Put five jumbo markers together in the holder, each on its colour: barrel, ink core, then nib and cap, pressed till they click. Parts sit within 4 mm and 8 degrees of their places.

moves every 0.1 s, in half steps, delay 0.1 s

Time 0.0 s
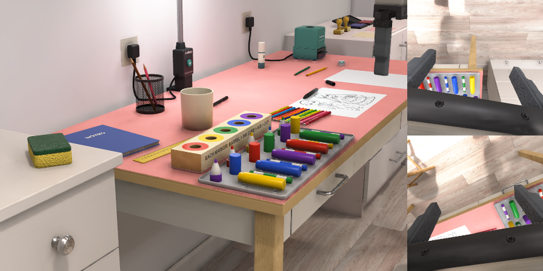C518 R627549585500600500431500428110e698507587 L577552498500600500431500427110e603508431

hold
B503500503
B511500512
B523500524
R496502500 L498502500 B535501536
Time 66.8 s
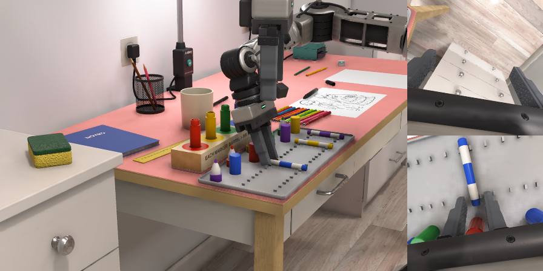C518 R532614562530594483451500413027e564549623 L523552464500600500483500402110e581508423

R500500500500500500481e500492498
hold
R500500500
hold
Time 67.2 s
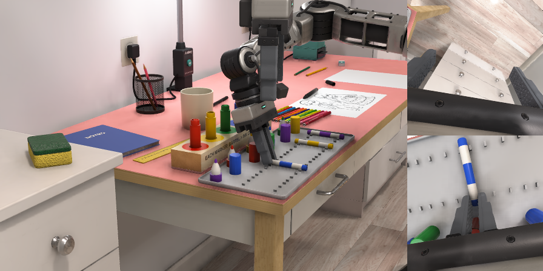C518 R532614562530594483451500413011e564548623 L523552464500600500483500402110e581508423

R500500500500500500497
R500500500500500500497
R500500500500500500497
R500500500500500500497
hold
R500498500
R498484502504502508500
R494468504511502515500
R492452506515502525500
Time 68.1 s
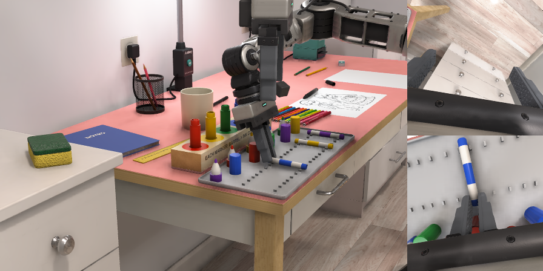C518 R532612562526595485450500413011e564547623 L523552464500600500483500402110e581508423

R493446510520502529500
R491446517522502531500
R489450525522502531500
R488454533522504531500
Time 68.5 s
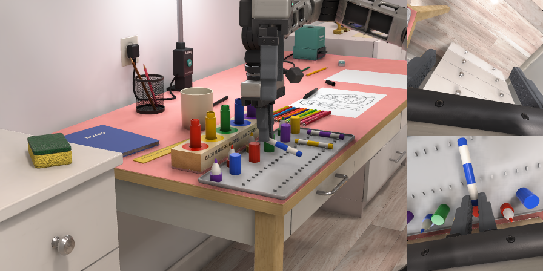C518 R530601565505600499449502414011e567536624 L523552464500600500483500402110e581508423

R488458541522504531500
R488462545522502531500
R487464547522502531500e529462512
R487466549522504531500
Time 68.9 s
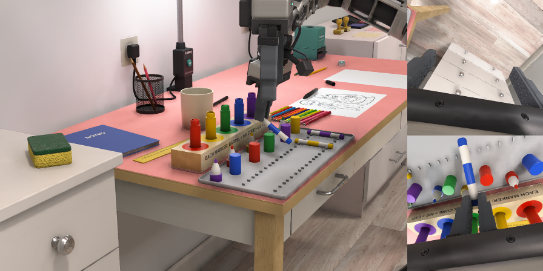C518 R527592574482597515446503416011e573528626 L523552464500600500483500402110e581508423

R487464547522504531500
R487464547522502531500
R487462549522502531500
R489462549522502531500
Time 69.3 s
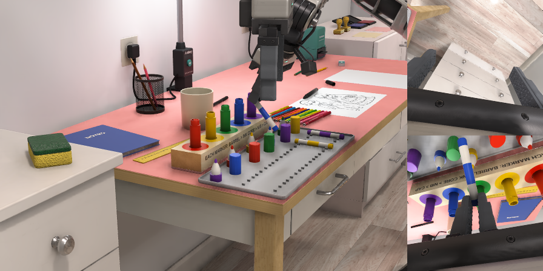C518 R524585584461587530444503417011e579521629 L523552464500600500483500402110e581508423

R489462547522504531500
R489460547522504531500
R489460547522502531500
R491460549522502531500
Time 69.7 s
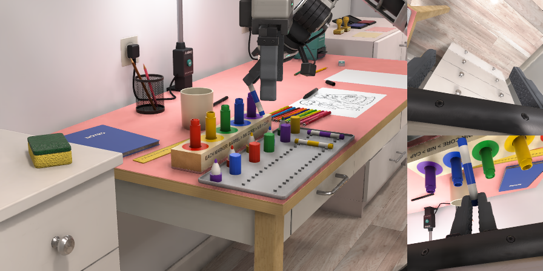C518 R522576594443570543441503419011e584518632 L523552464500600500483500402110e581508423

R491460547522504531500
R488464545520504531500e516492507
R488472541520502531500
R488488531518502527500
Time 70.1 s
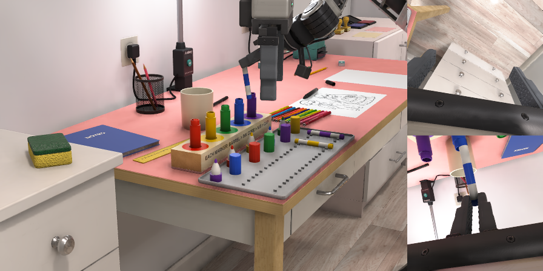C518 R519568604431548554439501421011e588517634 L523552464500600500483500402110e581508423

R487502519515502521500
hold
R498502502502500504500
hold
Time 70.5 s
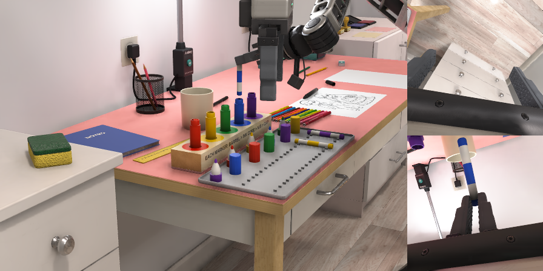C518 R517568607426534558438500421011e587518634 L523552464500600500483500402110e581508423

hold
R500510500
R500518502
R500520502
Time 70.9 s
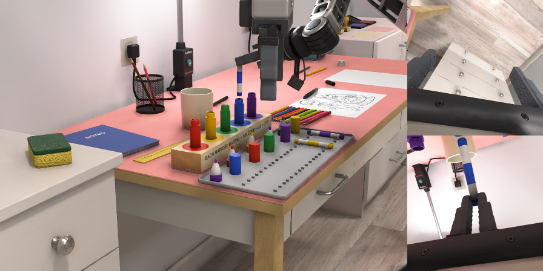C518 R517569608426534558438500421011e587518634 L523552464500600500483500402110e581508423

R500520500
R500538498
R500562500
R500574502
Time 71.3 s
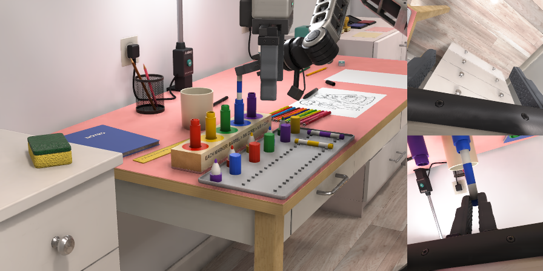C518 R517574608426534558439500421011e584521634 L523552464500600500483500402110e581508423

R500568500
R500546498
R500520500500500498516
hold
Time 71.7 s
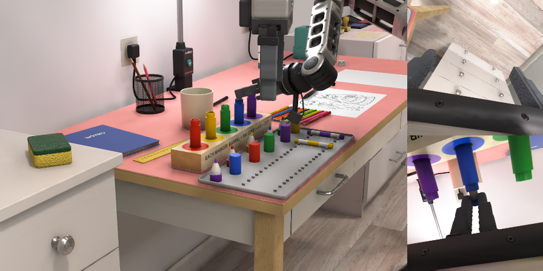C518 R517588608426534558438500421011e577528632 L523552464500600500483500402110e581508423

R500500500
hold
hold
hold
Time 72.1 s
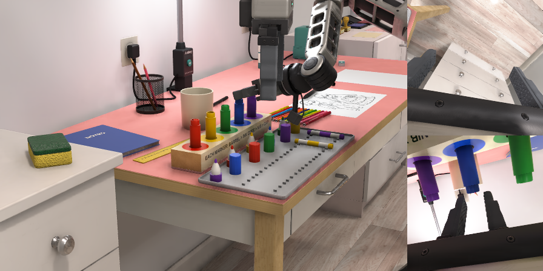C518 R517588608426534558438500421027e577528632 L523552464500600500483500402110e581508423

hold
R508498494496500492500
R517496487489500485500
R525494485483498475500
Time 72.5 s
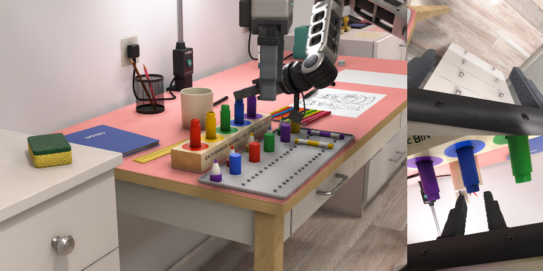C518 R518588607427539557438501421027e578528632 L523552464500600500483500402110e581508423

R529496488480498471500
R534504494478496469500
R536512500478496467500
R538516508478498467500
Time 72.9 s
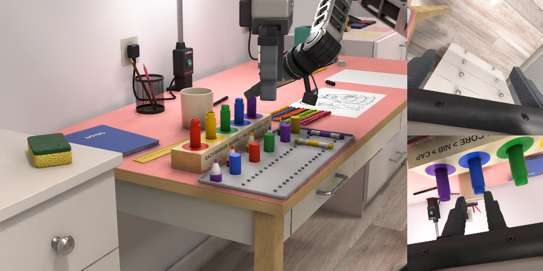C518 R525588605437561548441502420027e585525637 L523552464500600500483500402110e581508423

R539520512478498467500e548504531
R539522512478498467500
R539520512478498467500
R541520512478498467500
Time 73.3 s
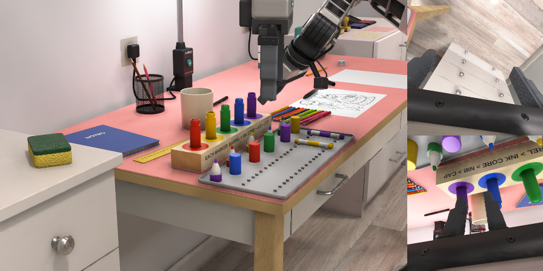C518 R532592607451579538442503418027e595526644 L523552464500600500483500402110e581508423

R541518512478498467500
R541518512478498467500
R541518512478498467500
R541518512478498467500e527532521
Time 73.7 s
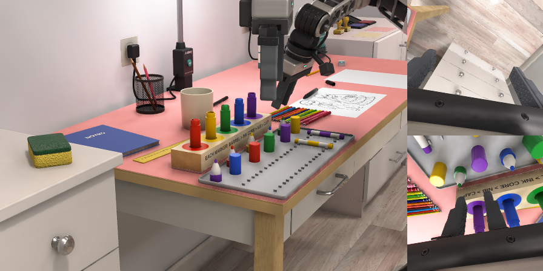C518 R541596609472593523445504417027e603530650 L523552464500600500483500402110e581508423

R541516512478498467500e523536519
R543516512478498467500e519528513
R543516512478496467500
R543516512478496467500
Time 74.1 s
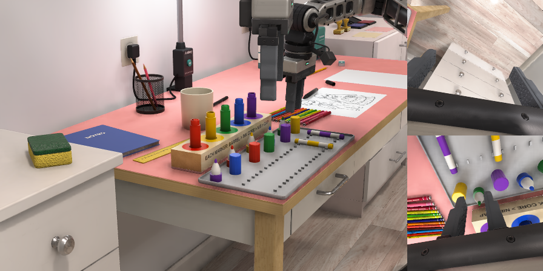C518 R551600612498600504447503415027e608537653 L523552464500600500483500402110e581508423

R541514512480498469500
R535510510482498473500
R526506507487498479500
R516504503491500488500
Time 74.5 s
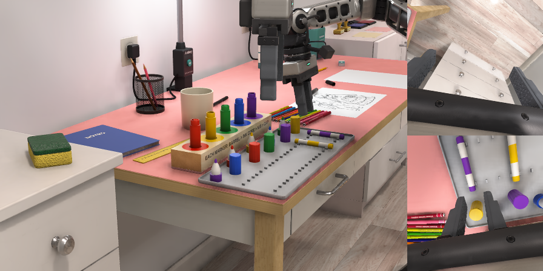C518 R559602614519598490450501414027e611541655 L523552464500600500483500402110e581508423

R506502502
hold
hold
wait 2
R502532500493498488500
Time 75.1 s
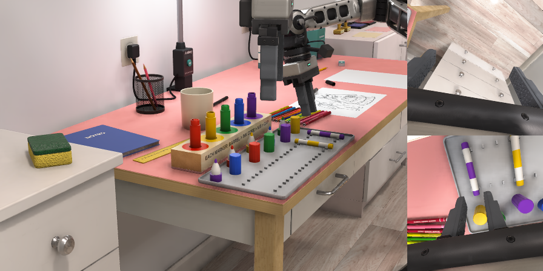C518 R560602615522597488449501414027e611541655 L523552464500600500483500402110e581508423

R506562498487498477500
R506560498487498477500
R504538498489498487500
R502518500494500494500
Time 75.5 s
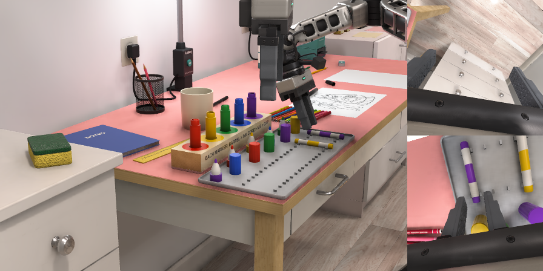C518 R561612614534592482451501413027e606544654 L523552464500600500483500402110e581508423

hold
R500500500
R500500500500500500481
hold
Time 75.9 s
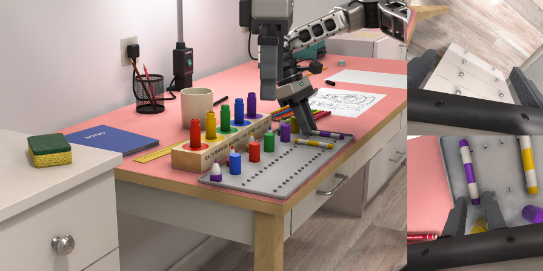C518 R561614614537591479451500413027e605545654 L523552464500600500483500402110e581508423

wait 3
R500500500500500500497
R500500500500500500497
hold
hold
R498486502506500508500
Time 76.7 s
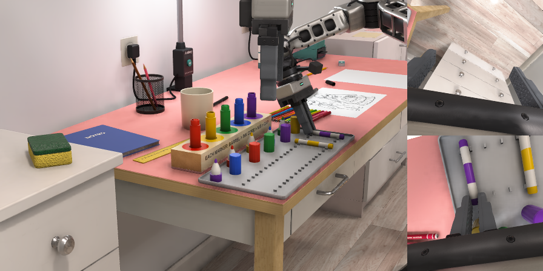C518 R561614614537591479451500413011e605545654 L523552464500600500483500402110e581508423

R496468502513502515500
R492452502519504523500
R488446505522506527500
R484446507524506529500
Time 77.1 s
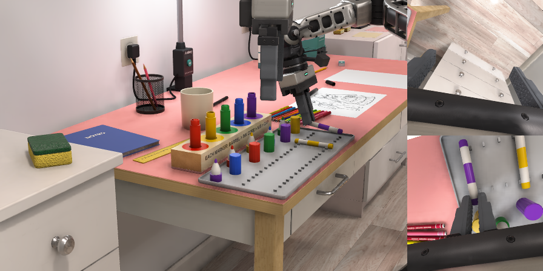C518 R560607615524596488449502414011e609543655 L523552464500600500483500402110e581508423

R478450507524506529500
R472454506524506529500
R470458506524506529500
R466462506524506531500
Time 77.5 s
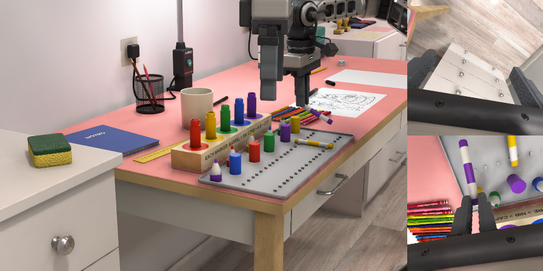C518 R555596616503600505444505417011e612540655 L523552464500600500483500402110e581508423

R464464506524506531500
R464464506524504529500
R464464506522504529500
R462462508522506531500
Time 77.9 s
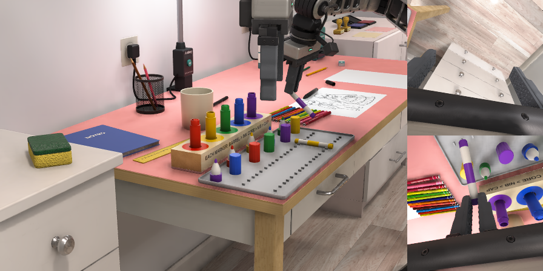C518 R548588617481596522440507421011e611537654 L523552464500600500483500402110e581508423

R464462506524506531500
R464462506524506529500
R464462506524506529500
R464460506524506531500
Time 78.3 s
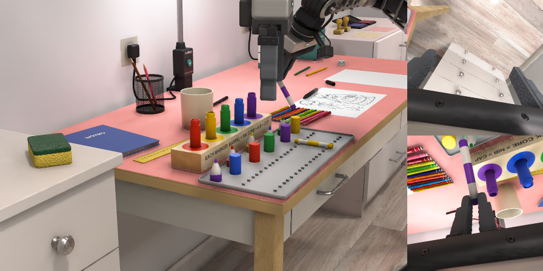C518 R540580619463584539435506425011e608533652 L523552464500600500483500402110e581508423

R466460506524506531500e481474485
R466460506524504529500
R466460506524504529500
R468466506524506529500
